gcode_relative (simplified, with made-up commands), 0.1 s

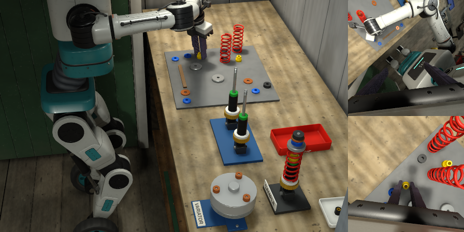R 504 68 26, 15 10 -98, 56 -83 0, 27. L 276 92 466, -28 -31 -91, -51 -76 42, 128. Base. Camera 76 -1685 1124, 14 77 -62, 98 -18 -1

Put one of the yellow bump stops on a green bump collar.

T1 G91 G1 X0.0 Y0.0 Z0.0 A0.0 B0.0 C0.0 S0.4
